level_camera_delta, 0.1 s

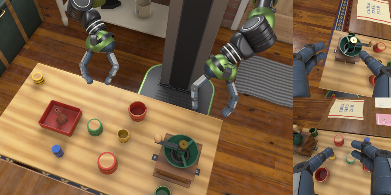R -132 725 493, -5 57 -82, -100 0 6, 38, tips 0 -28 145, 12 27 146, -12 27 147. L 202 689 377, -17 69 -70, -97 -2 22, 69, tips 0 44 145, 12 -43 147, -12 -43 147. Base. Camera 990, 2 86 51, 100 -3 0

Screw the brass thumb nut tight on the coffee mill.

R500500500500500500501t500500500i500501500m500500500 L506496506492504500501t500500500i500500500m500500499 B500500500
